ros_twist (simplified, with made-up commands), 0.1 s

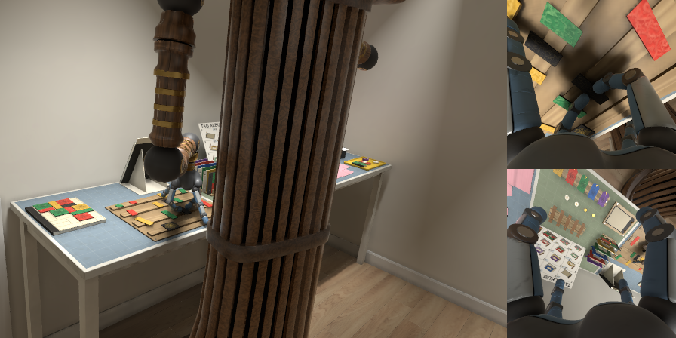R 534 -402 1246, 0 0 -100, 0 100 0, 195, tips 0 -110 179, 109 0 179, 0 109 179, -109 0 179. L 385 46 819, 4 1 -100, 22 -97 0, 18, tips 0 18 163, 141 0 162, 0 -20 163, -140 0 163. Base. Camera -936 681 1470, 77 -56 -29, -56 -82 11

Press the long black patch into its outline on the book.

right_twist: {linear: {x: 0.000, y: -0.004, z: -0.001}, angular: {x: 0.00, y: 0.00, z: 0.00}}
right_gripper: {position: 0.195}
right_thumb: {thumb_x: 0.000, thumb_y: 0.000, thumb_z: 0.000}
right_index: {index_x: 0.000, index_y: 0.000, index_z: 0.000}
right_middle: {middle_x: 0.000, middle_y: 0.000, middle_z: 0.000}
right_ring: {ring_x: 0.000, ring_y: 0.000, ring_z: 0.000}
left_twist: {linear: {x: 0.045, y: 0.174, z: 0.055}, angular: {x: 0.00, y: 0.00, z: 0.00}}
left_gripper: {position: 0.014}
left_thumb: {thumb_x: 0.000, thumb_y: 0.000, thumb_z: 0.000}
left_index: {index_x: 0.000, index_y: 0.000, index_z: 0.000}
left_middle: {middle_x: 0.000, middle_y: 0.000, middle_z: 0.000}
left_ring: {ring_x: 0.000, ring_y: 0.000, ring_z: 0.000}
cmd_vel: {linear: {x: 0.000, y: 0.000}, angular: {z: 0.00}}
